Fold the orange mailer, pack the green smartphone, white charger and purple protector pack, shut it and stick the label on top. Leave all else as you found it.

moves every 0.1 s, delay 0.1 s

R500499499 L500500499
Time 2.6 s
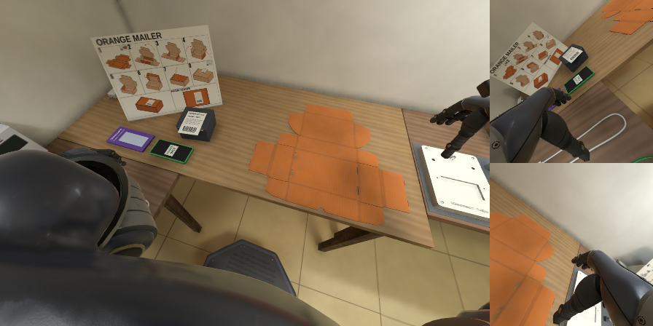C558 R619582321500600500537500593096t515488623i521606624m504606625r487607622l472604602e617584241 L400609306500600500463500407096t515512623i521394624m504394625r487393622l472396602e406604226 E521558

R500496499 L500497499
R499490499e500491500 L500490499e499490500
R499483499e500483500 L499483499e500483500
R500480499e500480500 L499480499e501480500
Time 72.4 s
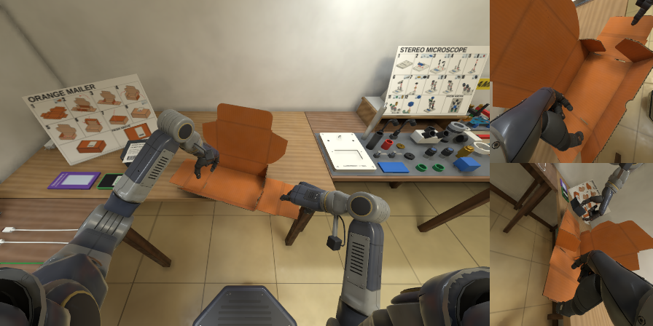C548 R540637320496596528415482550051t515501625i515591626m506544574r490541566l479539560e543634236 L456623354477597489436477427034t515487624i515420625m506456574r490460566l478461560e409606290 E500548

R502506475492504506500e462495499 L460502528511501495500
R502506474492505506500e470494498 L463507532508500495500
R502507475492505506500e477494497 L466512534505499495500
R502509479492503506500e482495497 L469516536504499495500
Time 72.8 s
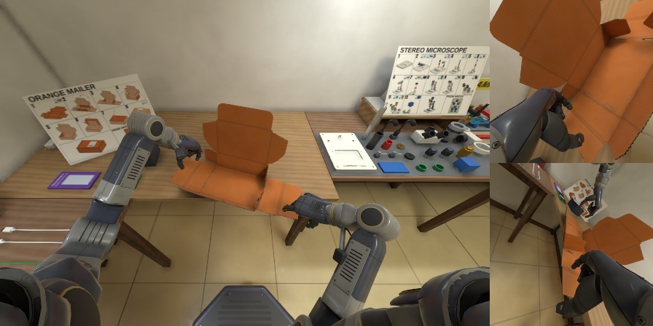C548 R540639310489597520420480557051t515501625i515591626m506544574r490541566l479539560e528631236 L442625367484599500435489425035t515488624i515419625m506456574r490460566l478461560e405607286 E500548

R502511484494503505500e488495497 L471519536504498495500
R502511490496502503500e493497495 L473522535504498495500
R501510495e496499496 L476522532503498495500
R501509498e497499497 L486518520502499497500
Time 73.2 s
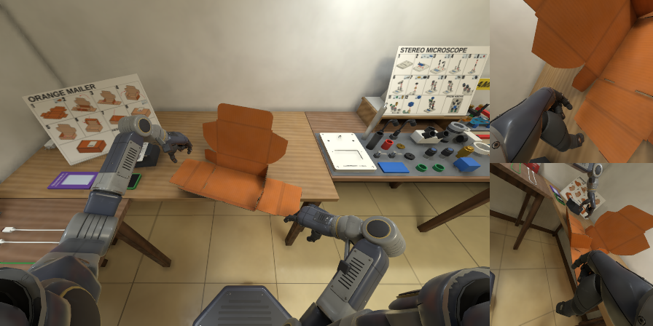C548 R540645304484598513424479561051t515501625i515591626m506544574r490541566l479539560e523630234 L428636384493600504436499423035t515488624i515419625m506456574r490460566l478461560e406604290 E500548

R501509499 L495516507
R501509499 L500515501
R501510500 L502515499
R500510500 L502515499
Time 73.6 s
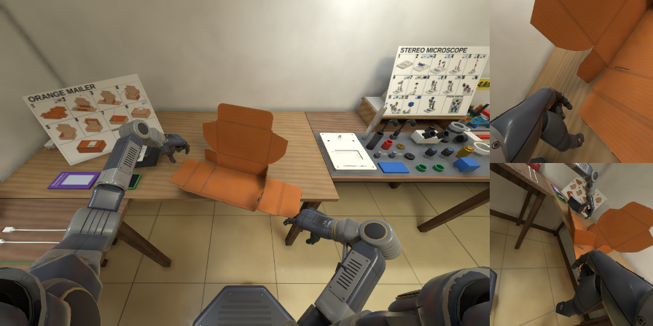C548 R540648304484598513424479561051t515501625i515591626m506544574r490541566l479539560e522629234 L426642387493600505436500423035t515488624i515419625m506456574r490460566l478461560e408605290 E500548

R502509502 L502514497
R508505510501499500500 L505508488500498500500
R515501516501497500500 L509502478500497500500
R522500515500494500500 L510502473500494500500
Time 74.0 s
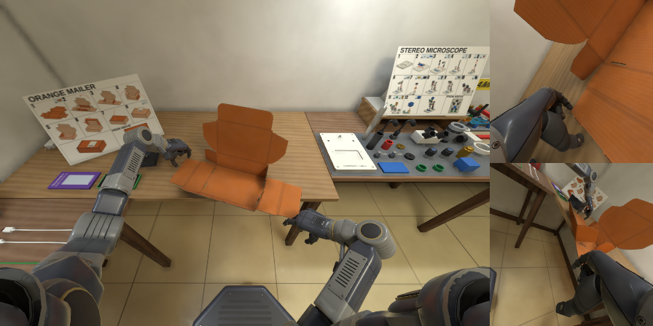C548 R543651307484598513423479560051t515501625i515591626m506544574r490541566l479539560e529632235 L428646384493600506438500422035t514487624i515419625m506456574r490460566l478461560e408610285 E500548

R526499513500492500500 L508502474500492500500
R522499510500493500500 L507501478499493500500t502500500e500513481
R517500508500495500500 L506501482499494500500
R514500507501495500500 L505501484500495500500t503500500
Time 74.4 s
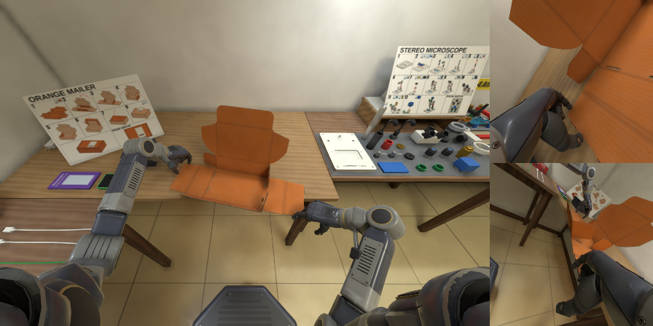C548 R553651313482598510417480551051t515501625i515591626m506544574r490541566l479539560e549635237 L430646373492600505447500415035t514487624i515419625m506456574r490460566l478461560e408616276 E500548

R514499507501495500500e534498503 L505501484500495500500i501501500
R515499507500495500500e534497503 L506501484499495500500t503501501
R515500507500495500500 L506501484499495500500
R514500508501495500500 L506501484499495500500t502501501
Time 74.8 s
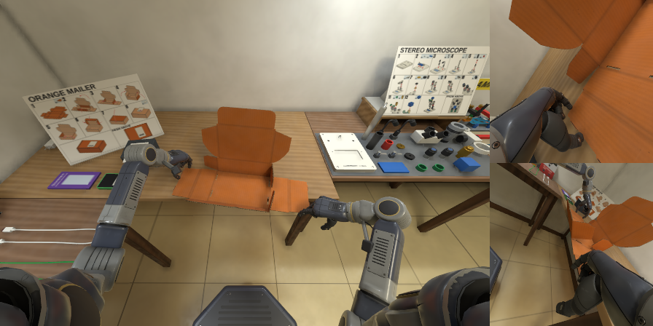C548 R558651316482598509413480545051t515501625i515591626m506544574r490541566l479539560e564633239 L432646368492600505452500412035t515487624i515419625m506456574r490460566l478461560e410620271 E500548

R515500508500495500500 L506502483500494499500
R517500509500494500500 L508502480500493499500
R517495509501493500500 L509498479499493500500t502507500i500495500
R510476502 L504482489t503518499i500485500
